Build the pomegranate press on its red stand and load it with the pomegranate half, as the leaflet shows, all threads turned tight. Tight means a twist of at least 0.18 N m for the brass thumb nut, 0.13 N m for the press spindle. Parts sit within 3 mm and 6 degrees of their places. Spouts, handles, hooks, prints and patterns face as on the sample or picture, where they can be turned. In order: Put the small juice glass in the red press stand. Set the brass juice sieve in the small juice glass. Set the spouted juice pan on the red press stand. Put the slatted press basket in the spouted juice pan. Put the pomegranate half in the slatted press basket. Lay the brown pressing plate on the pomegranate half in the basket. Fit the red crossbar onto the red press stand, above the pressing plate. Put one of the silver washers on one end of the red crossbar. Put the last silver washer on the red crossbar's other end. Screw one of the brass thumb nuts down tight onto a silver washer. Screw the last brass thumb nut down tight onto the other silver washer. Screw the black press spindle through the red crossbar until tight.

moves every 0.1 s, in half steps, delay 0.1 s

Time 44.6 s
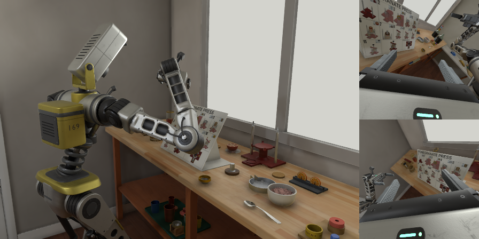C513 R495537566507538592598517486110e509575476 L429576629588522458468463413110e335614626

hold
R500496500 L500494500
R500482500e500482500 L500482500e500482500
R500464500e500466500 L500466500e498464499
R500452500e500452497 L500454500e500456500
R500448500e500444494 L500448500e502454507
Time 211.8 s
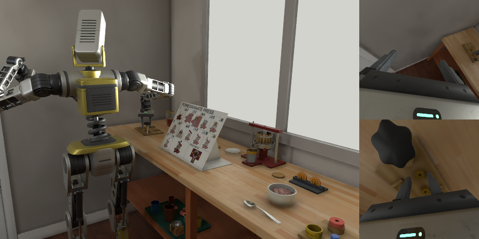C513 R438635749500600500400500495041e479559693 L279550680503564576600500496110e270566587

R498526498
hold
R500504500
hold
R500500500500498500474
hold
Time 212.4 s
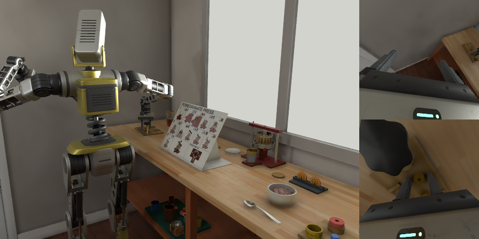C513 R438639749500600500400500496041e478562694 L279550680503564576600500496110e270566587

hold
hold
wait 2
R500480502
R504458502502504500500
R520440503506512500500
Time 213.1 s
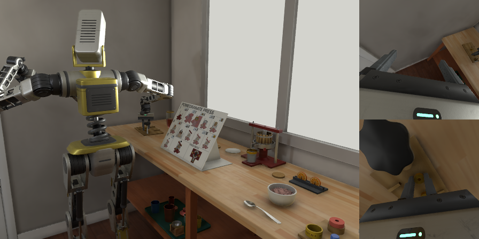C513 R438638749500600500400500495025e479561694 L279550680503564576600500496110e270566587

R538430506508520500500
R556424509510530500500
R568424509514536501500
R572422509516538501500
R572422509514538501500
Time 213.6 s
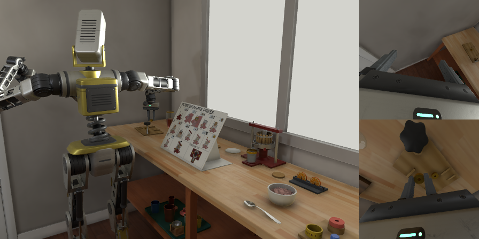C513 R450618751501600509401499517025e489548687 L279550680503564576600500495110e270566587

R572422509514538501500
R572422509516538501500
R572422509516538501500
R574422510514538501500e518470467
R574422512514538499500
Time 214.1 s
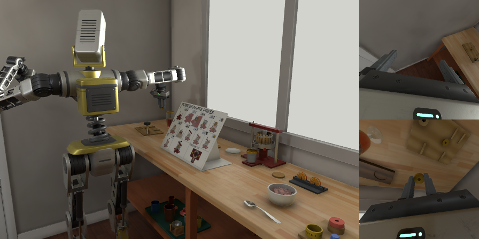C513 R469597753506597523414493551025e497533676 L279550680503564576600500495110e270566587

R574424510516538499500
R568428507514536501500
R560436507512532501500
R544452506510522500500
R530470503506514498500
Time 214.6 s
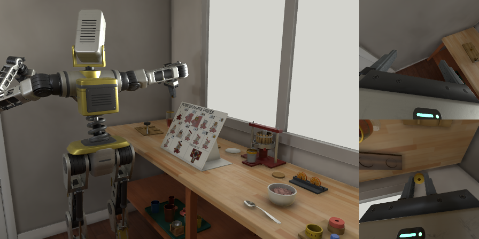C513 R488576756515594532437484576025e500527669 L279550680503564576600500496110e270566587

R514486501502508498500
R504496500
hold
hold
B499500500
B493500500
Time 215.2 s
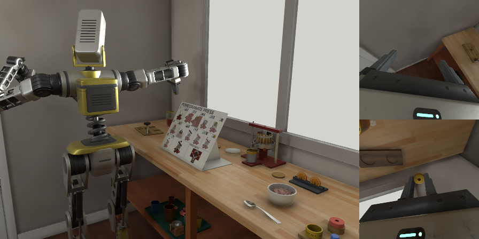C513 R493572756518593533442483580025e500526668 L279550680503564576600500496110e270566587

B481500500
B468500500
R502498496502500502500 B456500500
B448500500
B442500500
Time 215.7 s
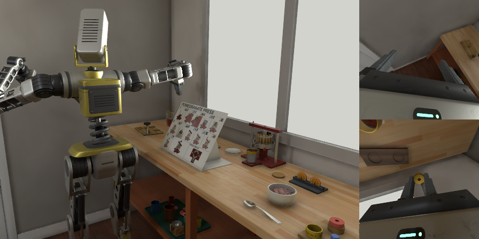C513 R499572746518593533442482579025e507526657 L286550669503564576600500495110e277566576

B439500500
B439500500
B442500500
R500500500 B449500500
B458500500
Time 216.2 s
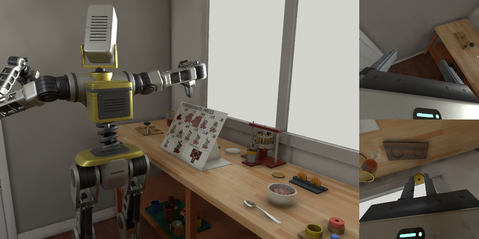C513 R517572718517593534442482579025e525526629 L304550641503564577600501495110e295566548

B468500500
B480500500
B493500499
B500500491
B502500478
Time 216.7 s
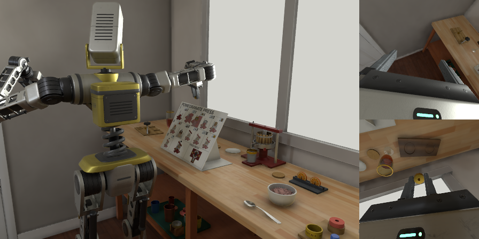C513 R526572704517593534442482579025e533526616 L312550628503564577600501495110e303566535

B501500463
R506500498 L504498500 B500500451
R504500498 B499500441
L502500502 B499500434
B499500429
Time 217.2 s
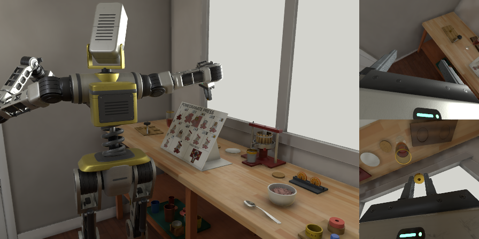C513 R548572688522593531455482587025e542526600 L326550645515564575598500480110e303566555

R502500498 B500500429
B500500432
B500500437
B500500446
R498498501 B500500458
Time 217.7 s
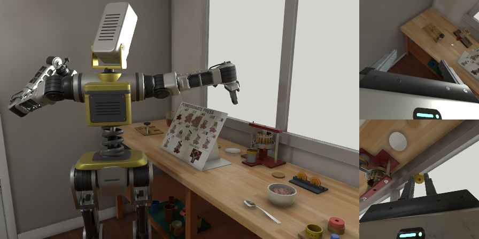C513 R581572651529593524479482596025e552526567 L355550668534565569590500455110e309566587

R497498503 B500500471
L497500499 B500500485
R499500503 L495500498
hold
hold
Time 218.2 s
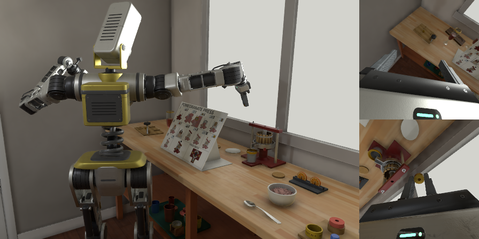C513 R590572636531593521488482598025e554526555 L367550674540564565585501447110e314566598

hold
R502502499
R506508495497496504500
R511516490493492508500
R520530486487488515500
